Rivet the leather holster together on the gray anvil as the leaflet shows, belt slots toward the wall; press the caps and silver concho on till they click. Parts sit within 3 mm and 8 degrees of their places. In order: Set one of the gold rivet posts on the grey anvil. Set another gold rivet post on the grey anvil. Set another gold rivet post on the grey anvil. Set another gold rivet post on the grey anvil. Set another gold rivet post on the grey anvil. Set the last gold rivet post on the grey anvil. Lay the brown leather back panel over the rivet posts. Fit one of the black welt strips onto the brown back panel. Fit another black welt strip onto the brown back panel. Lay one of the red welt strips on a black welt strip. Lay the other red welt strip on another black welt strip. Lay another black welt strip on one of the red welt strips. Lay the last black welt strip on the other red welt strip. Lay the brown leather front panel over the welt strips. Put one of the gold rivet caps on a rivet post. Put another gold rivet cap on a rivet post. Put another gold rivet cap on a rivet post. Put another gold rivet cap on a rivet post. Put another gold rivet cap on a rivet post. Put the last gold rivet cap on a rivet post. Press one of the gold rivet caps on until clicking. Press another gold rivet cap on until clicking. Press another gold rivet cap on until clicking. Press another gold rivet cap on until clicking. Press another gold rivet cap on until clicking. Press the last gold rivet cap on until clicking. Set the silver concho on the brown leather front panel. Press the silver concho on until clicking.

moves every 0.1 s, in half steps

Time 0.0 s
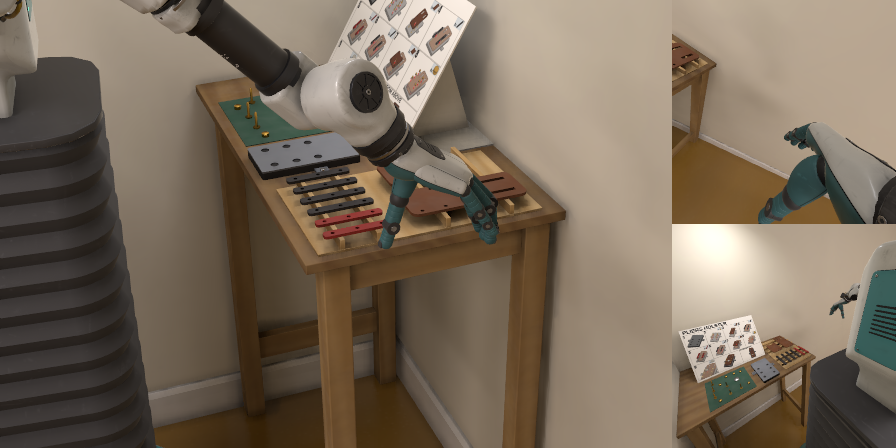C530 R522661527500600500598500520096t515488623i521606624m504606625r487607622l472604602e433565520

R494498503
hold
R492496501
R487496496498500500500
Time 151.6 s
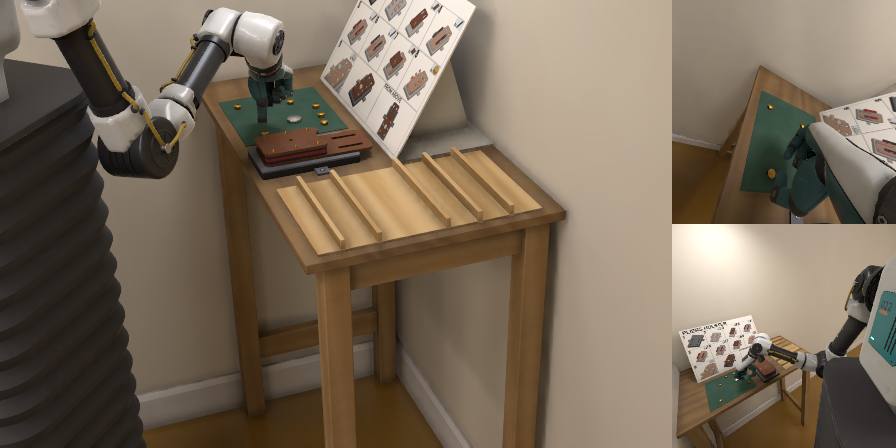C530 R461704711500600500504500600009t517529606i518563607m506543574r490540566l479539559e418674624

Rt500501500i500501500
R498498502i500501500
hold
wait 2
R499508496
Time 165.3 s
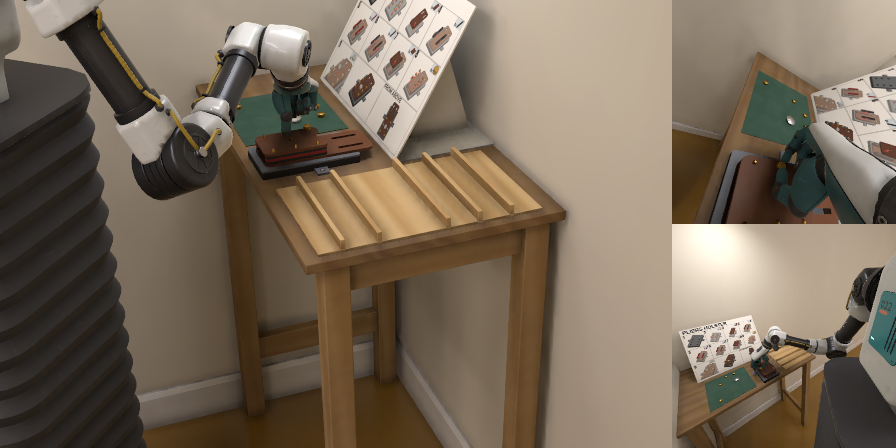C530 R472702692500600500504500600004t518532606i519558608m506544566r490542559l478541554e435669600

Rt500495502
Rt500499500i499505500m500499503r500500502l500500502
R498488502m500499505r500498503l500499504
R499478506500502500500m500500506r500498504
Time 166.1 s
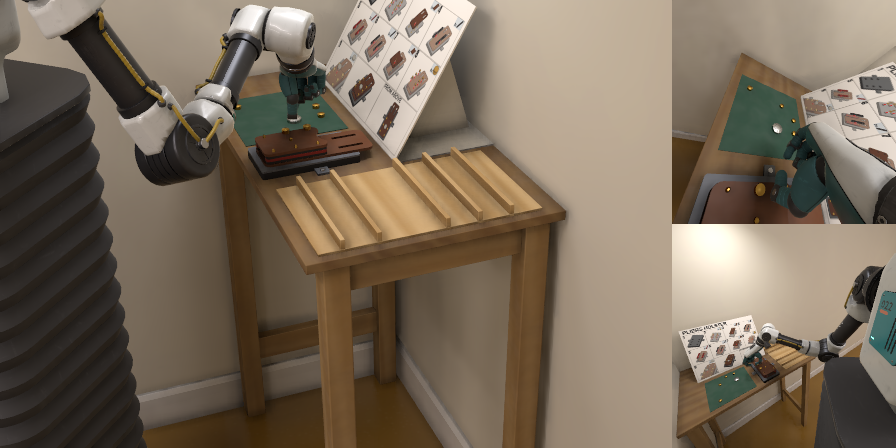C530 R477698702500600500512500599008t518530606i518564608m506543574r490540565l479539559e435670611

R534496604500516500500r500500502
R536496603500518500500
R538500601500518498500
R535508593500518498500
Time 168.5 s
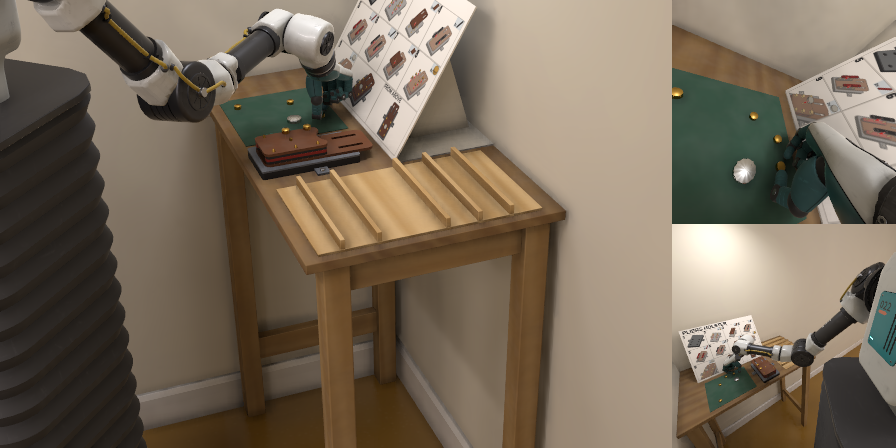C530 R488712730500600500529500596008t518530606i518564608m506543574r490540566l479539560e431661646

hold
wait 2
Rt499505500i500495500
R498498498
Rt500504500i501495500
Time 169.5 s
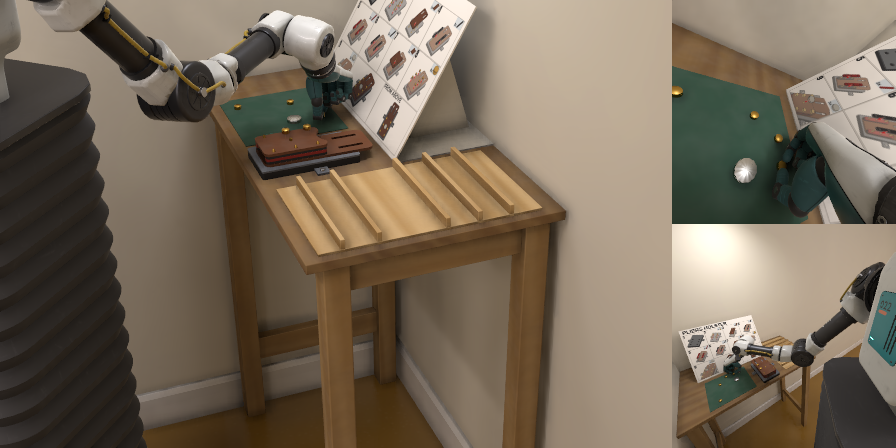C530 R488713730500600500529500596002t517533606i518558607m506543573r490540565l479539558e431661646

R496494499i501497499m500500497l501500497
R496488499t501502499m500500497r500500497
R498476498t500503499i500497499m500500497r500500497l500500498
R498456500m500500497r500500497l500500498
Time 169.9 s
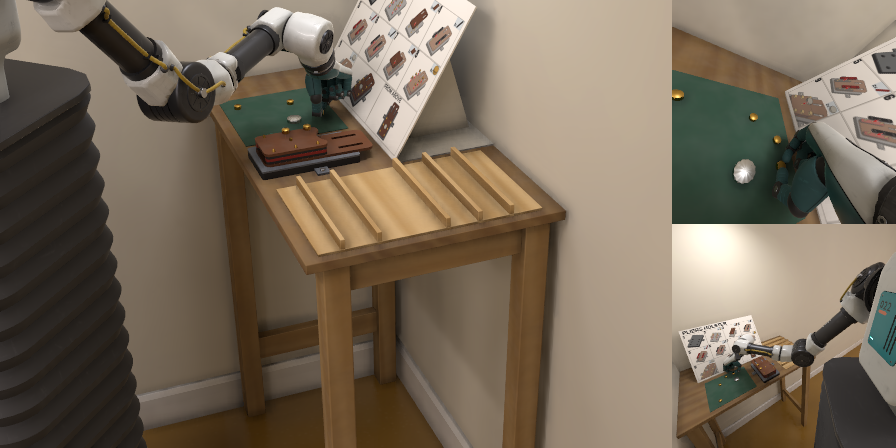C530 R488710730500600500529500596002t518534606i518557608m507543569r491540562l479539556e431661646

R495440497r499501498l500501498
R484432476500496498500m500501498
R471436452500490500500
R457460426500486500500r500501499
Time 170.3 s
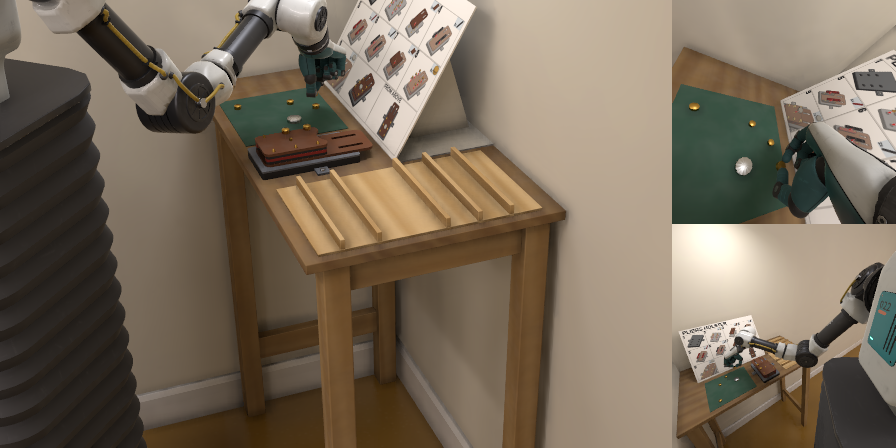C530 R484698724500600501525499597002t517534606i518557608m507544566r490541560l479540554e431664641

R446482410498484500500
R440496401498482500500
R438498401498482502500
R440500401500482502500
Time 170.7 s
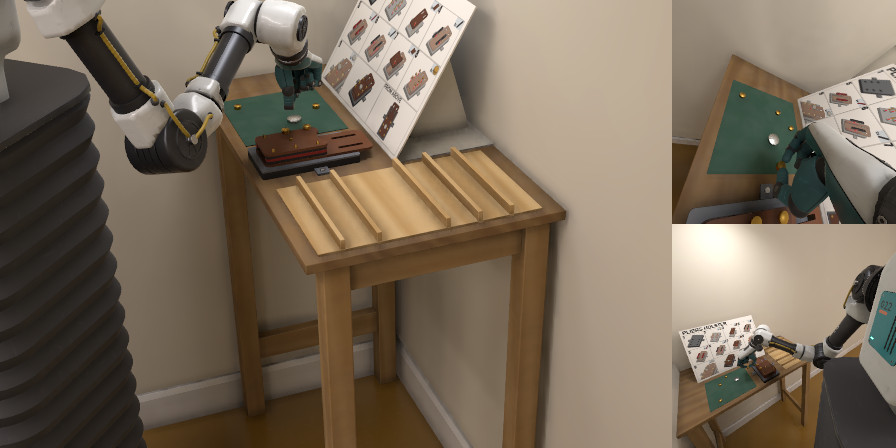C530 R473697705501600500514500599002t517534606i518557608m507544566r490541559l479540554e429671621

R441500405500484502500
R449502418498486502500
R458504434498488502500
R472510458
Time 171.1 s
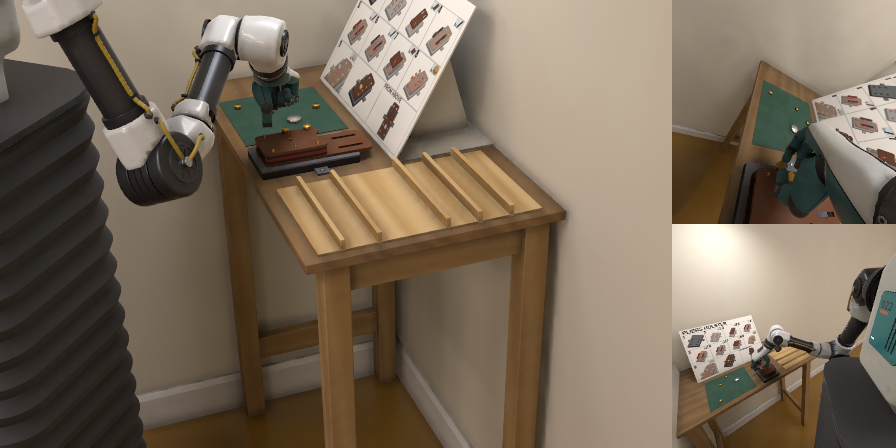C530 R464698690501600500505500600002t517534606i518557608m507544566r490541559l479540554e429672600

R484514478500494500500
R493512493
hold
hold
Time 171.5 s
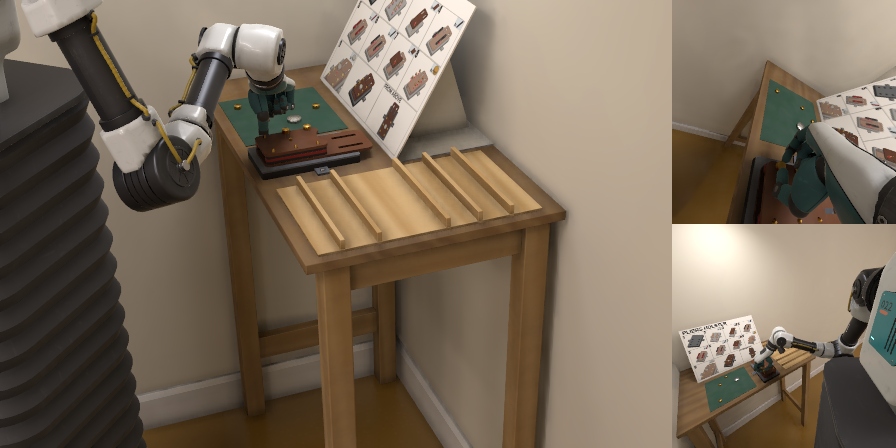C530 R463700688500600500503500600002t517534606i518557608m507544566r490541559l479540554e429671595

hold
hold
hold
R498498502
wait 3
R498502502
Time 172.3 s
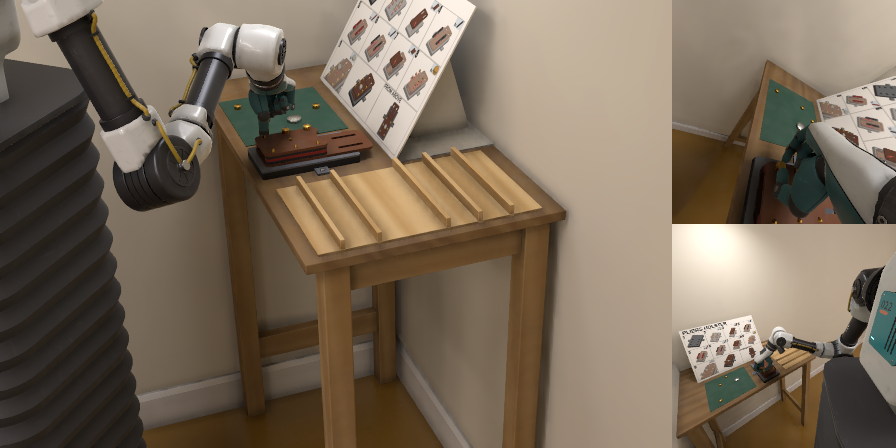C530 R463700688500600500503500600002t517534606i518557608m507544566r490541559l479540554e429671596

R498506502
R498508502
R498506500
hold
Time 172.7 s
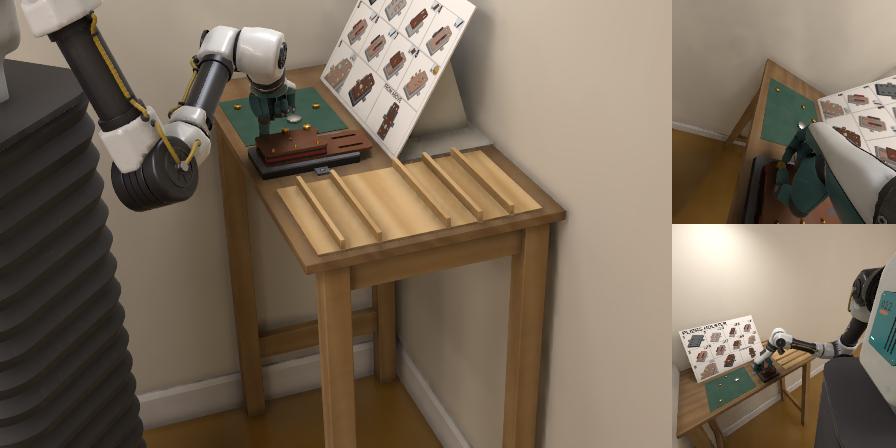C530 R463702689500600500503500600002t517534606i518557608m507544566r490541559l479540554e428672596

hold
hold
hold
R498500502t500501500i500499500
Rt500499500i500501500
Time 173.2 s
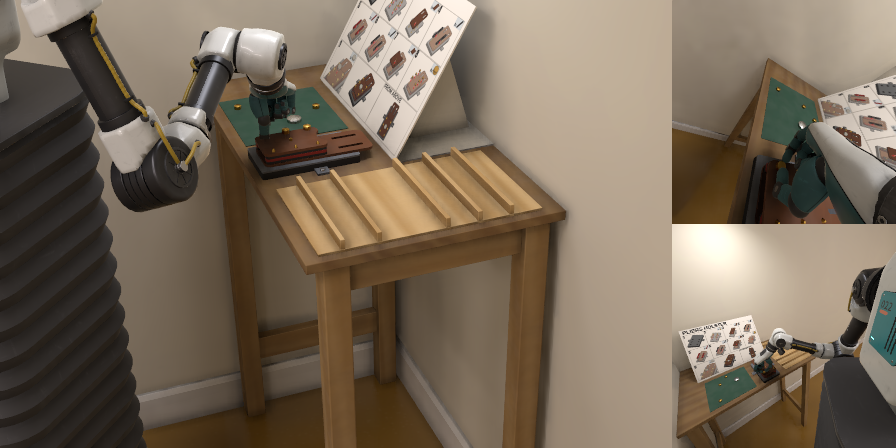C530 R463702689500600500503500600002t517534606i518557608m507544566r490541559l479540554e428672596

Rt500496501i500503500
Rt500495501i499505500
R498496500t500497500i499505500m500500501r500500501l500500501
R498486502t500500499m500499504r500500502l500500502
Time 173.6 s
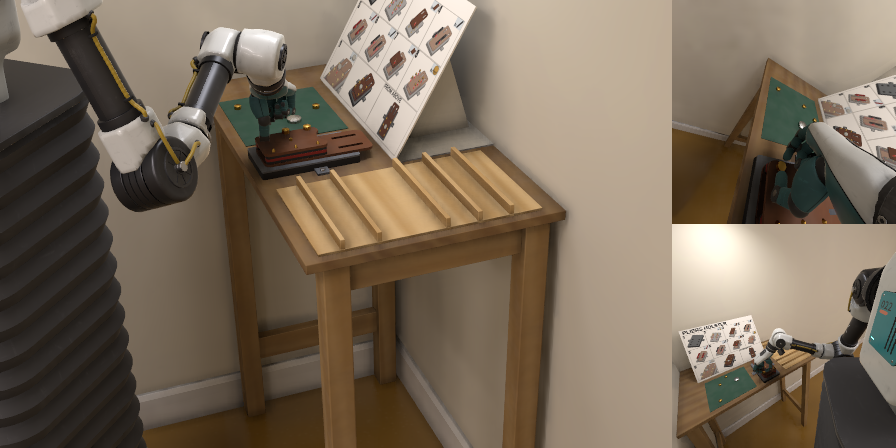C530 R463702689500600500503500600009t517529607i518562608m507544566r490541560l479540554e428672596

R501476508m500499505l500500503
R509472529m500500505r500500502l500500502
R520476553m500500504r500500502l500500502
R531484582r500500502
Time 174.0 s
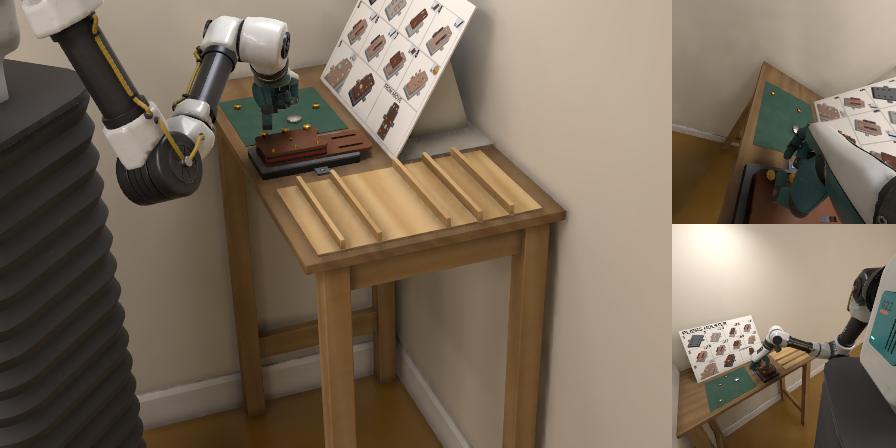C530 R465698693500600500503500600008t517530606i518564608m507544573r490541562l478540557e429672603

R538492601r500500502l500500501
R541496608r500500502
R542496610l501499501
R541496608r500499501
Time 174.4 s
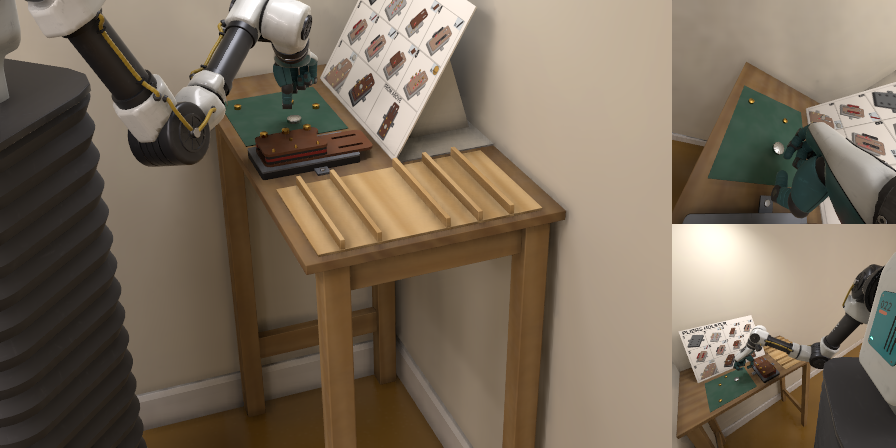C530 R474698714500600500503500600008t517530606i518564608m507543574r490541565l478540558e430669628

R541496606r500499501
R540498603l500500501
R539502597
R529520574
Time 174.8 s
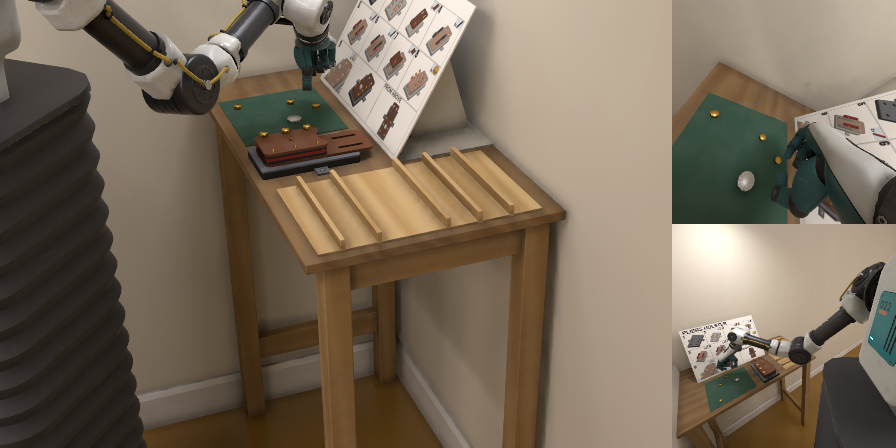C530 R482698735499600500503501600008t517530606i518564608m507543574r490540566l478539559e434657650

R518540546
R505546517
R501534504
R500518498
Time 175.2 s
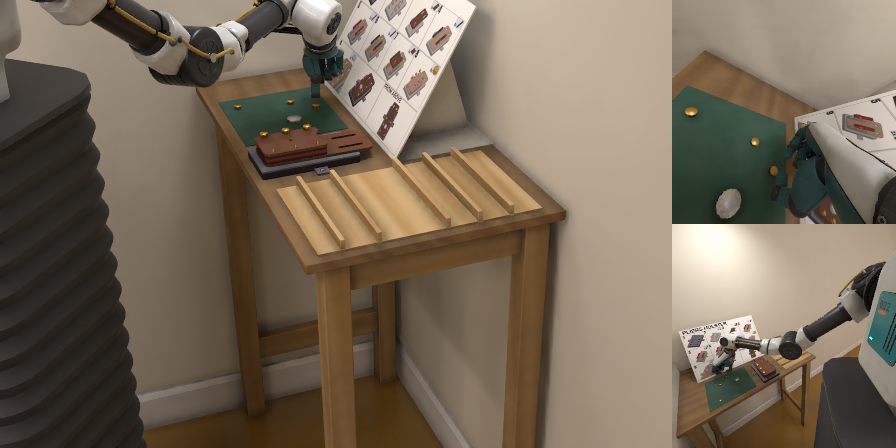C530 R485706741500600500503500600008t517530606i518564608m507543574r490540566l478540560e435651657

hold
R498498498500502500500
hold
hold
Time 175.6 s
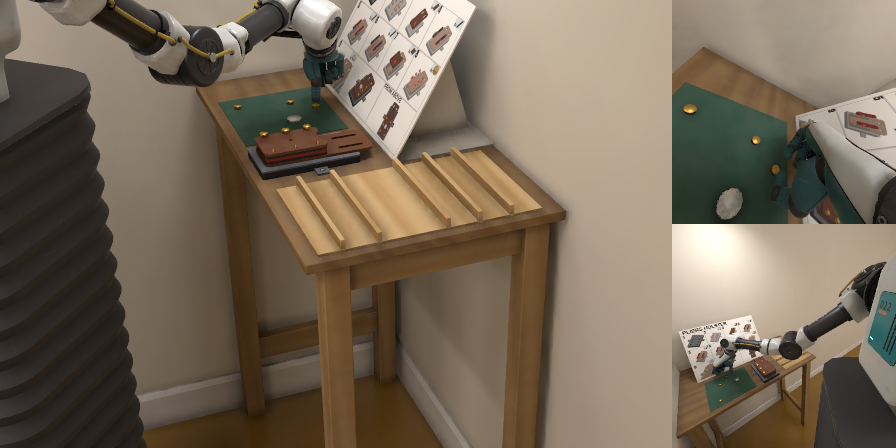C530 R485707741500600500504500600008t517530606i518564608m507543574r490540566l478540560e435651657

R498508498
R498520498
R498524498
R498518498
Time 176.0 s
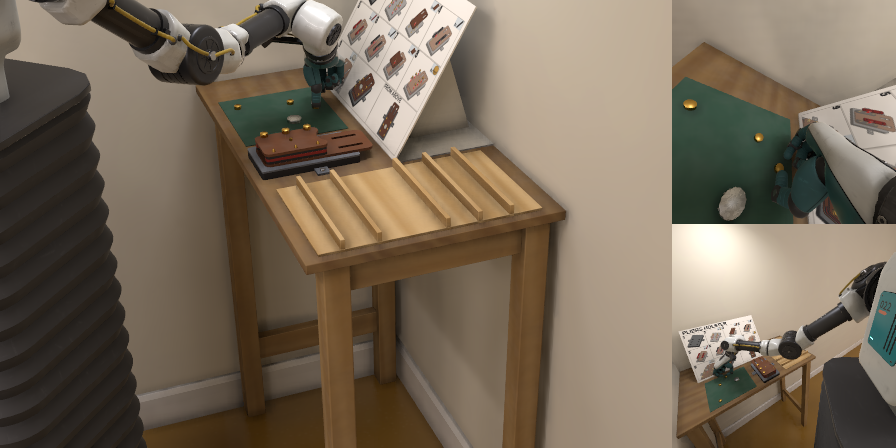C530 R485711741500600500504500600008t517530606i518564608m507543574r490540566l478540560e435650658

R498508498
hold
hold
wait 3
R497496496
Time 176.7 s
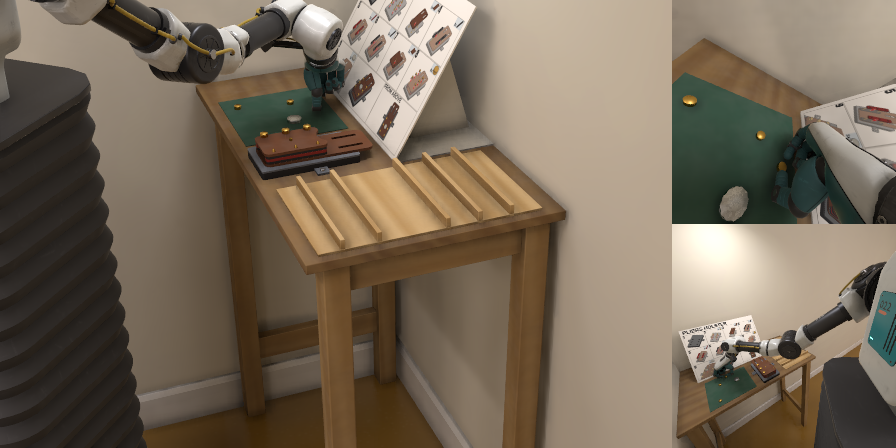C530 R485712741500600500504500600008t517530606i518564608m507543574r490540566l478540560e435650658

hold
hold
hold
Rt500505500i500495500
R498498498
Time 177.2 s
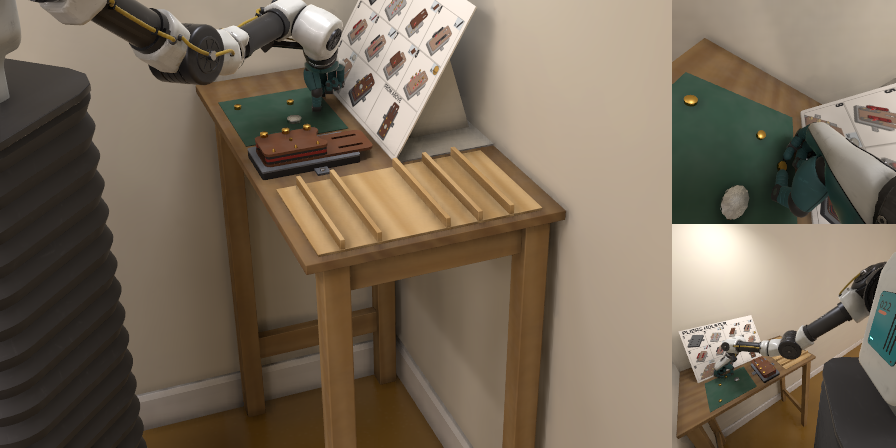C530 R485712741500600500504500600005t517532606i518561608m507543574r490540566l478540560e435650658

Ri501495500
Rt501499500i501495500
Ri500499499
Rt500501499i500498498m500500498r500500498l501500498
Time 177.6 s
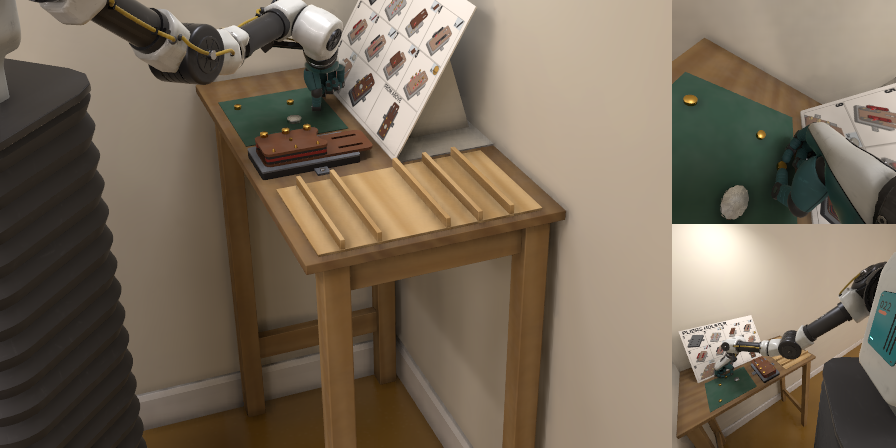C530 R485713741500600500504500600003t518533606i518558608m507543574r490540566l478540560e435650658

Rm500500497r500500497
R496496499t500503499i500497499m500500497r500500497l501500497
R496488499m500500497r500500497
R496476499m500500497r500500497l500500498
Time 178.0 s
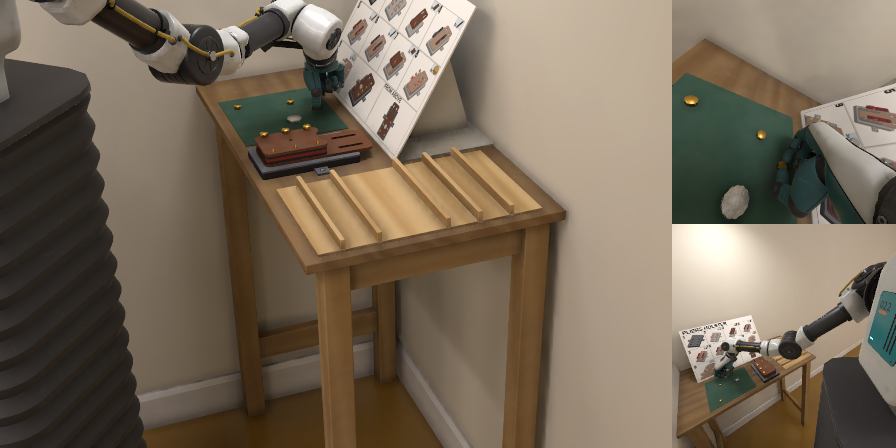C530 R485712741500600500504500600002t518534606i518558608m507544570r490540562l479540556e435650658

R498454498t500503499m500500497l500500498
R499438494r500501498
R499432472
R498438443m500501499l500501499
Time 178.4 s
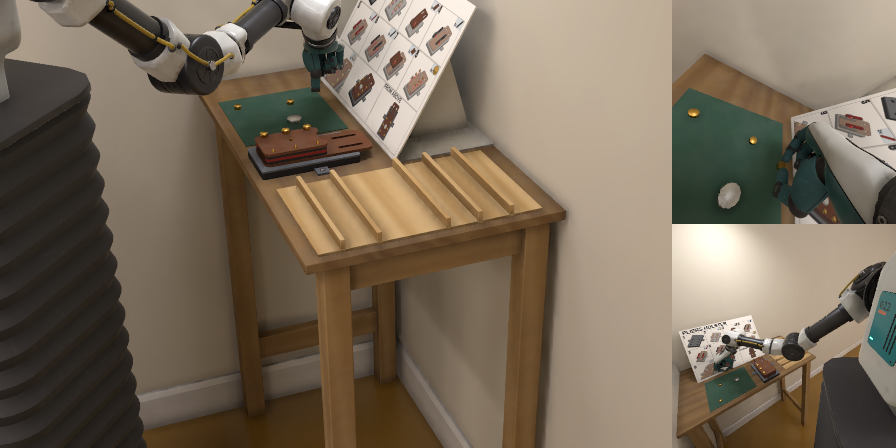C530 R485701738500600500504500600002t517534606i518558608m507544567r490541560l479540555e435653654

R499460413
R502480394
R502496384
R502498384
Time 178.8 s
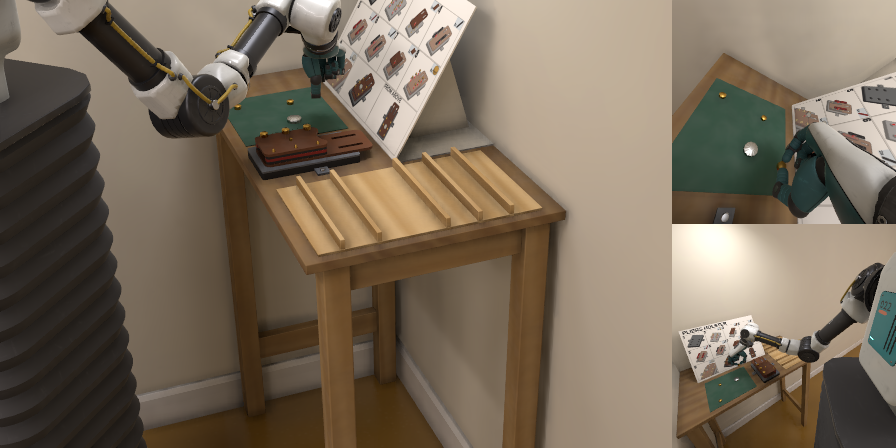C530 R486697717501600500504500600002t517534606i518558608m507544566r490541559l479541554e437663635

R500498384
R500498384
R502498384
R503498388
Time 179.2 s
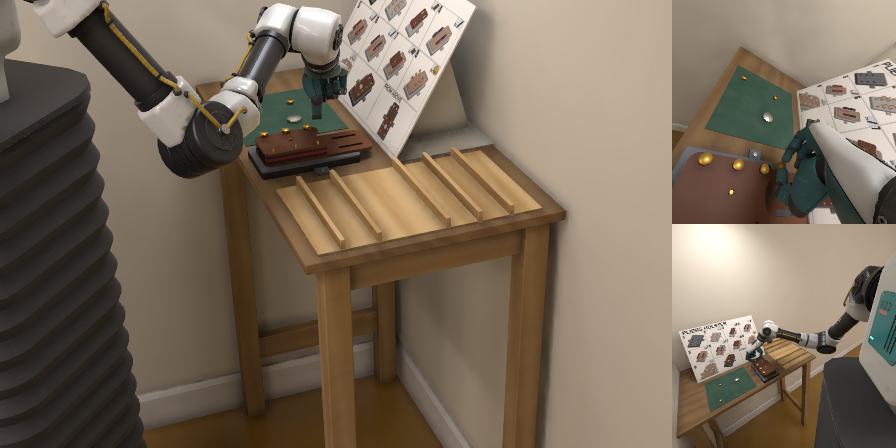C530 R486697694501600500504500600002t517534606i518558608m507544566r490541559l479541554e444664607

R499500405
R499504425
R498510454
R497512474
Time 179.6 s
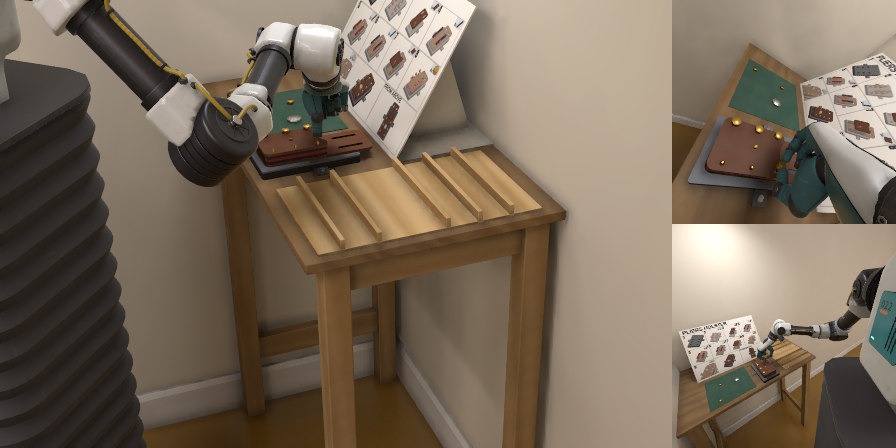C530 R486699680500600500504500600002t517534606i518558608m507544566r490541559l479541554e451655586

R499510492
R500504498
hold
hold
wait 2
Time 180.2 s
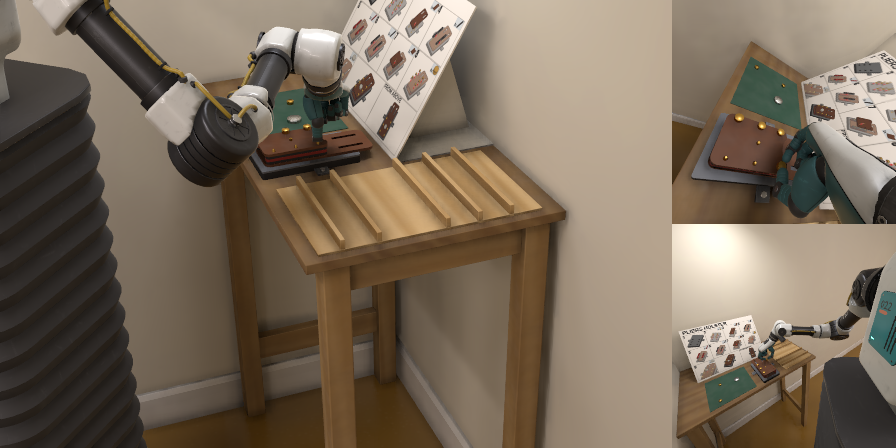C530 R486700680500600500504500600002t517534606i518558608m507544566r490541559l479541554e451654584

hold
R499498504
hold
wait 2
R498500500
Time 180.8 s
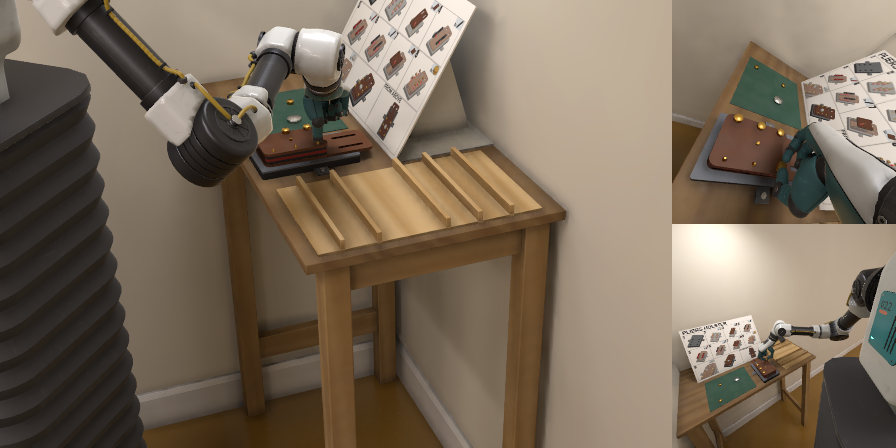C530 R486700680500600500504500600002t517534606i518558608m507544566r490541559l479541554e451655585

R498504500
R498506500
R498506500
hold
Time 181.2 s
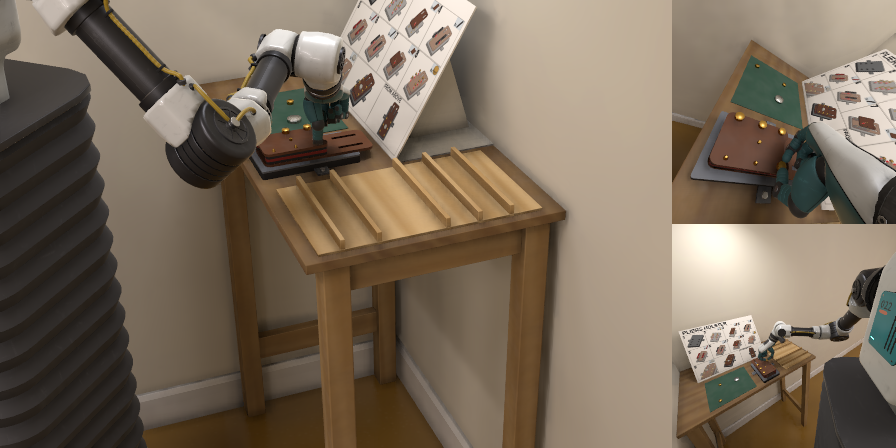C530 R486702680500600500504500600002t517534606i518558608m507544566r490541559l479541554e450655585

hold
hold
R498498500i500498500
R498500500t500501500i500499500
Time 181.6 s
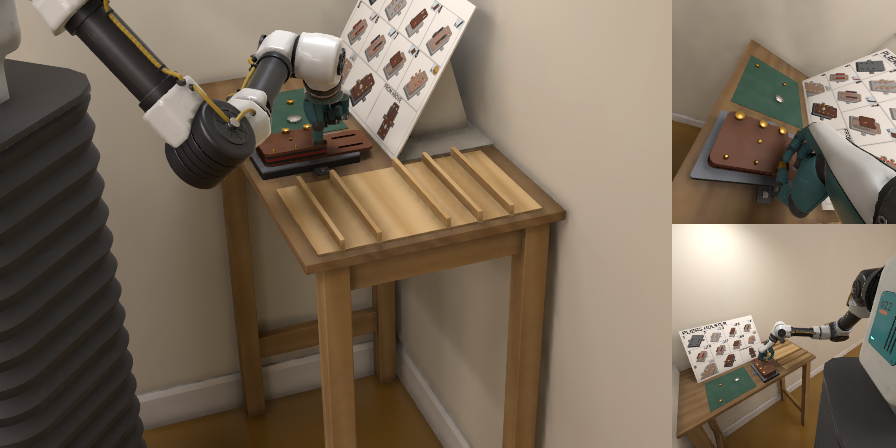C530 R486702680500600500504500600002t517534606i518558608m507544566r490541559l479541554e450656585

Rt500499500i500501500
Rt500496501i500503499
Rt500495500i499505500
R498496502t500498500i499505500m500499503r500500502l500500502
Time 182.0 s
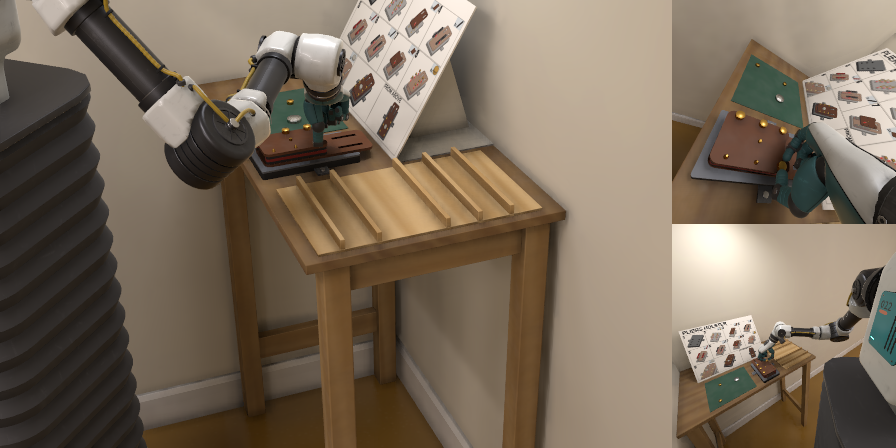C530 R486702680500600500504500600007t517531607i518561608m507544566r490541559l479541554e450656585

R498486502m500499505r500500503l500499504
R495476509m500500505r500500504
R491472530m499500504l501499503
R485476555r500500502l500500502
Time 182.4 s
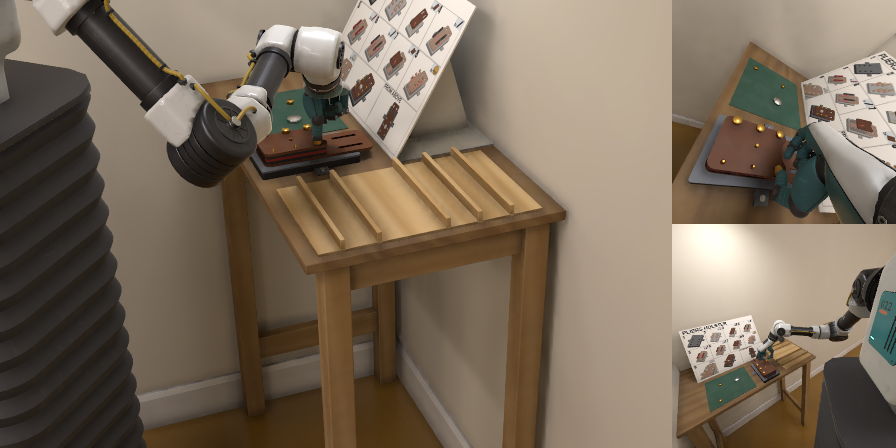C530 R486699682500600500504500600008t517531607i518564608m506544572r490541563l479539558e450656587

R480484585m500500502r500500502l500500501
R476492606l500500501
R472496619r500499501
R472498619
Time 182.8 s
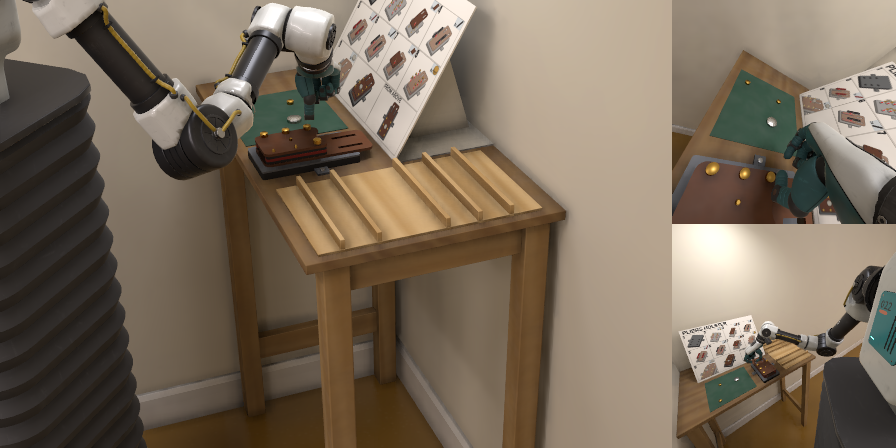C530 R482698701500600500504500600008t517530607i518564608m506544574r490541565l478539560e440667613

R472498617
R471496615
R471494613
R471496613
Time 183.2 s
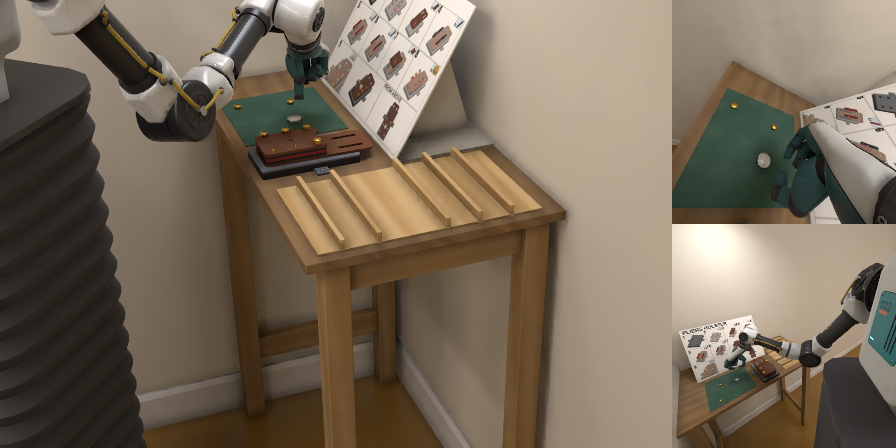C530 R477698725499600500504501600008t517530607i518564608m507544574r490540566l478539560e431665639

R471498613
R474504608
R481524578
R488544545
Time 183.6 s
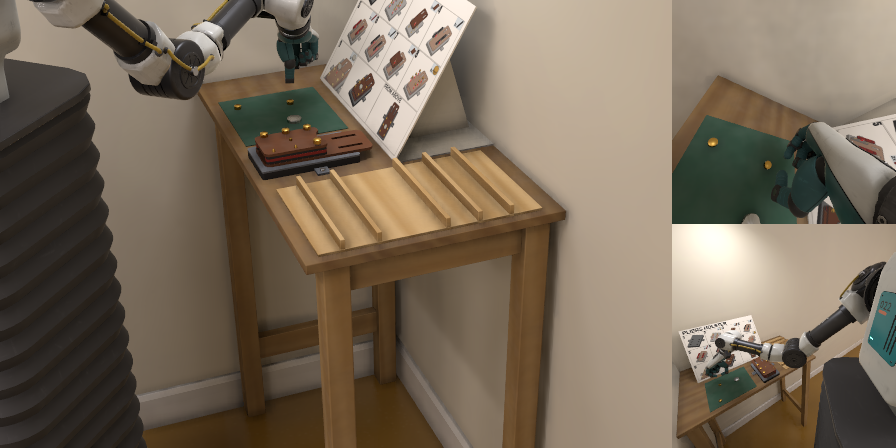C530 R473700745500600499503501600008t517530607i518564608m507544574r490540566l478539560e427655658

R495546515
R498532502
R499514496
hold
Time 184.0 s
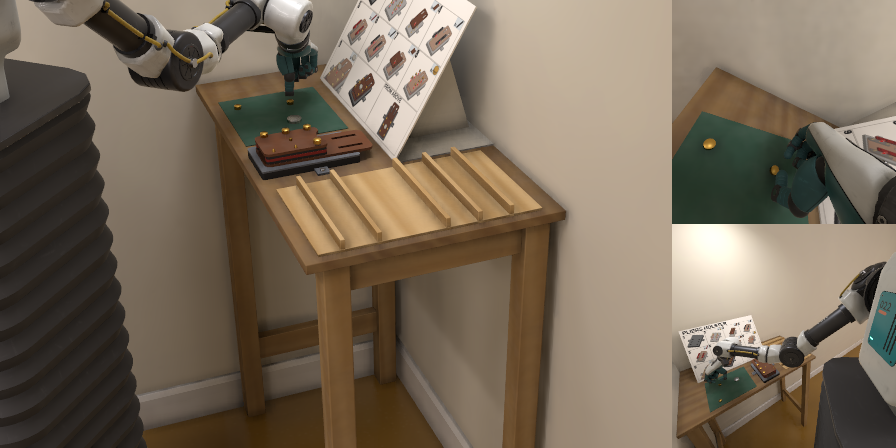C530 R472707748500600500504500600008t517530607i518564608m507544574r490540566l478539560e426653660

R498498498
hold
hold
R498508498
R498520498
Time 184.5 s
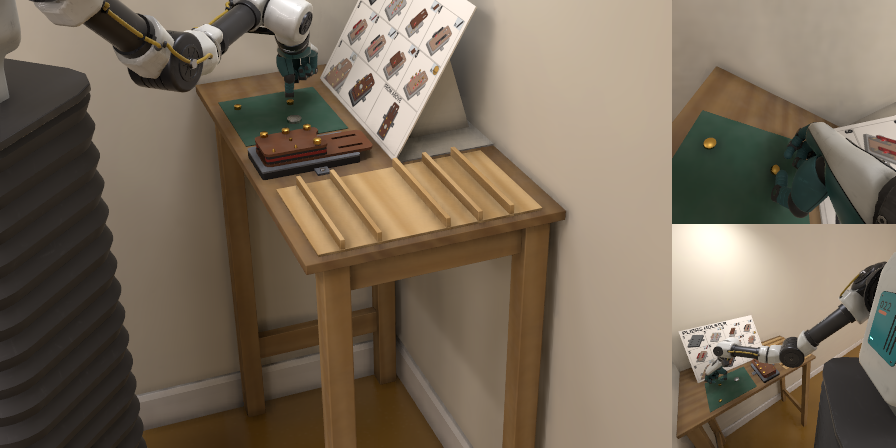C530 R472708748500600500504500600008t517530607i518564608m507544574r490540566l478539560e426653660

R498524498
R498518500
hold
R498502498
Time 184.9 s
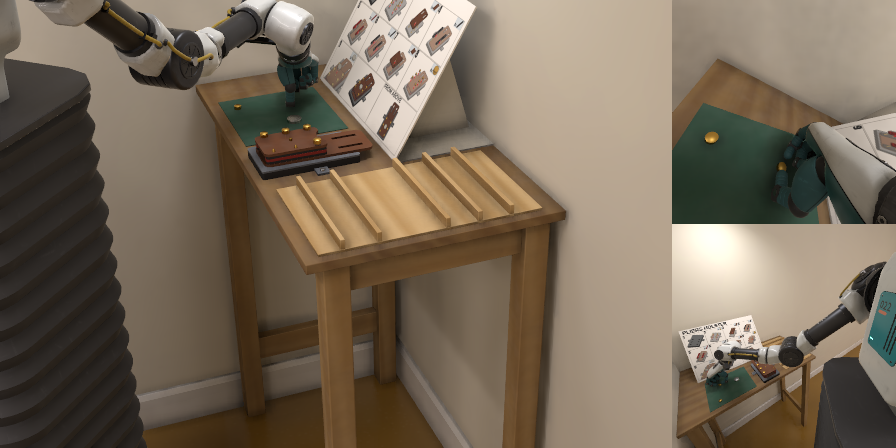C530 R472712748500600500504500600008t517530607i518564608m507544574r490540566l478539560e426653660

hold
hold
R498496498
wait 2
R498494498
hold
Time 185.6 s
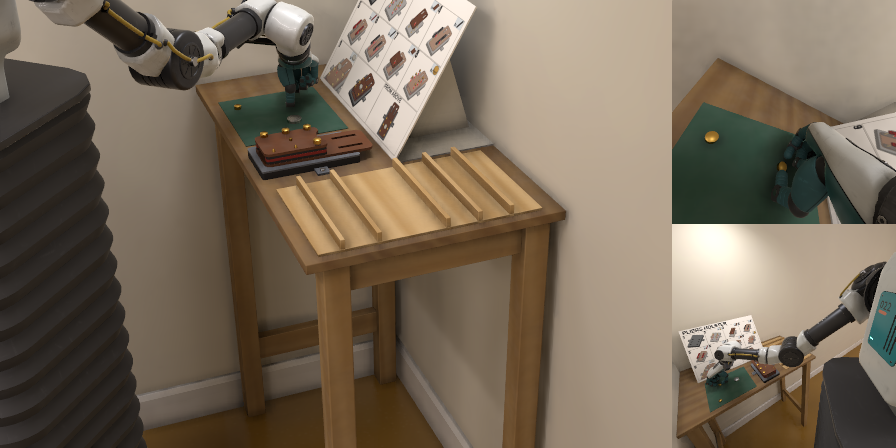C530 R472712748500600500504500600008t517530607i518564608m507544574r490540566l478539560e426653660

hold
hold
Rt500505500i500495500
R498498498
Ri500495500
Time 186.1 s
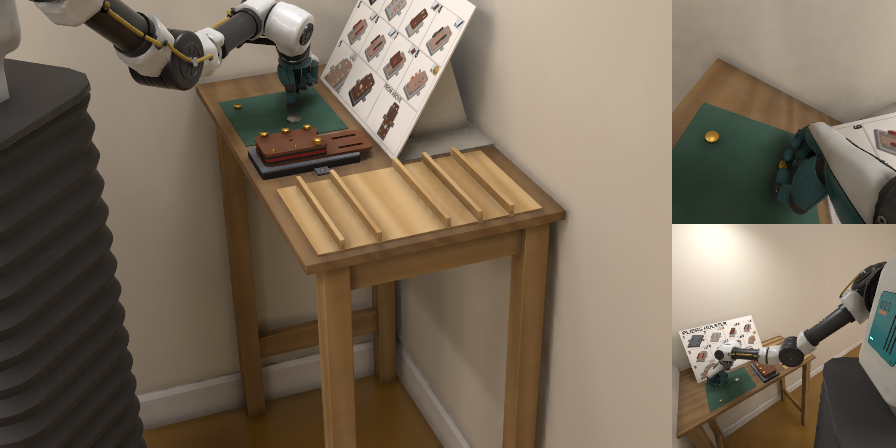C530 R472712747500600500504500600002t517535607i518560608m507544574r490540566l478539560e426653660

Ri501495500
Rt500497499i500499499
Rt501500498i501497498m500500498r500501499l500500498
Rm500500497r500500497
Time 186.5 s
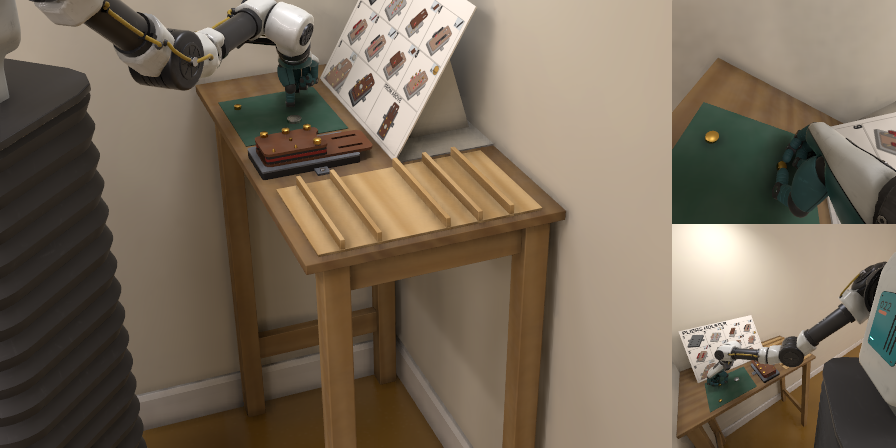C530 R472712747500600500504500600002t518533606i519558607m507544573r490540565l478539559e426653660

Rt500502499i500497499m500500497l501500497
R498488498t500502499i500497499m500500497r500500497
R498476498m500500497r500500497l501501498
R498456498t500502499m500500497l500500498
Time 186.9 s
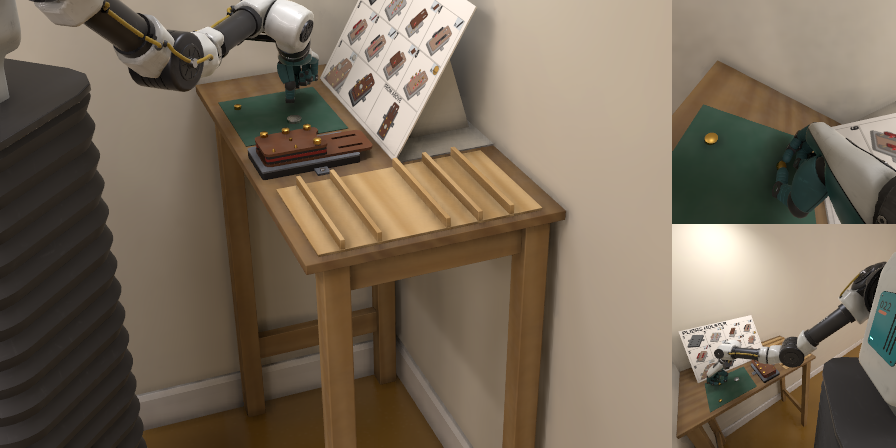C530 R472710747500600500504500600002t518534606i518558608m507544569r491540561l479540556e426653660

R497440494m500500497r499501498l500500498
R499432474
R501438447
R504460416
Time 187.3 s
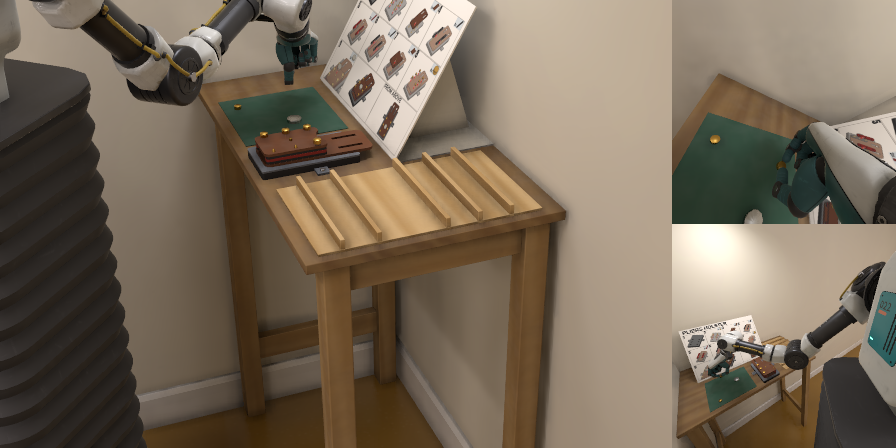C530 R473698741500600500504500600002t518534606i518558608m507544566r490541560l479540554e426657655

R504482398
R506496385
R506498385
R506498385
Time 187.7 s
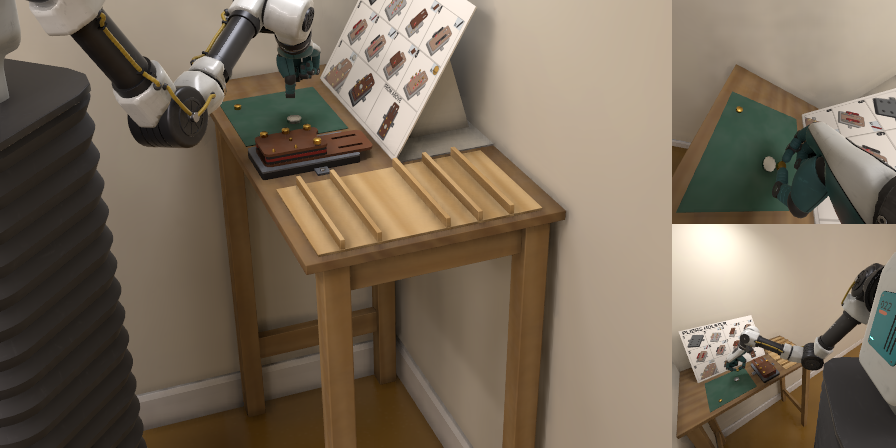C530 R474697719501600500504500600002t518534606i518558608m507544566r490541560l479540554e429667635

R506498385
R507498387
R507498387
R507498387
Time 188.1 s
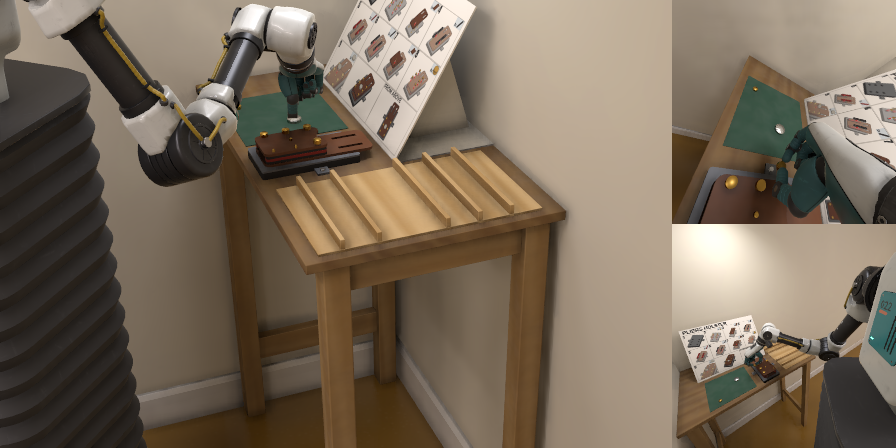C530 R476697696501600500504500600002t518534606i518558608m507544566r490541560l479540554e436669609

R507498391
R504500406
R502504429
R500510455
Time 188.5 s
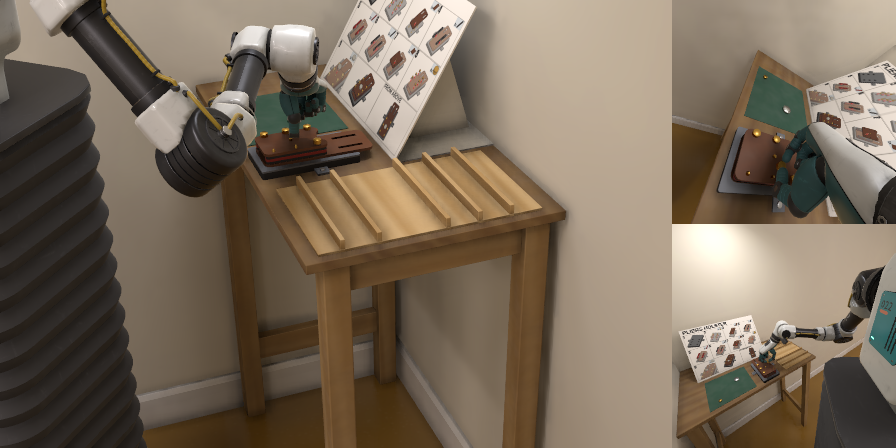C530 R477698678500600500504500600002t518534606i518558608m507544566r490541560l479540554e447657582

R500512478
R499510492
hold
hold
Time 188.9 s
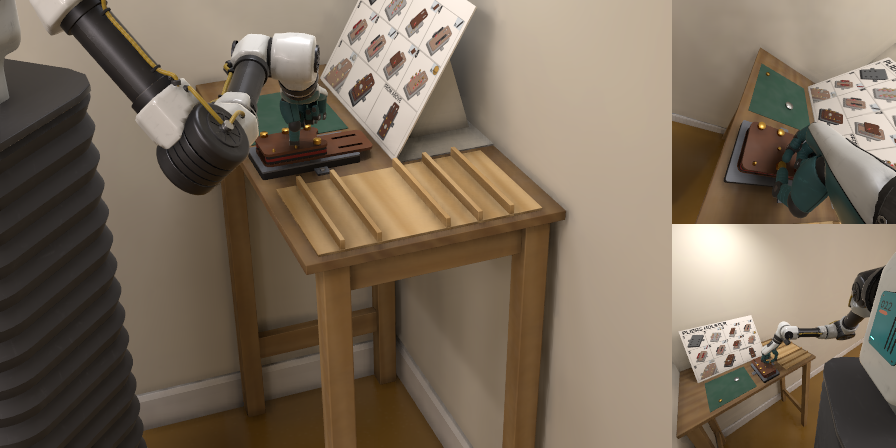C530 R476700676500600500504500600002t518534606i518558608m507544566r490541560l479540554e449654578

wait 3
R498498502
R499498504
hold
hold
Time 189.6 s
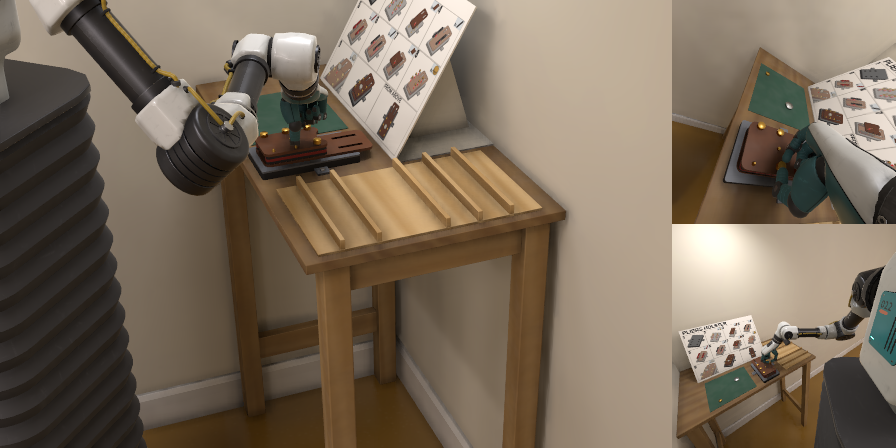C530 R477700677500600500504500600002t518534606i518558608m507544566r490541560l479540554e448654578

hold
R498502500
R500506500
R500508500
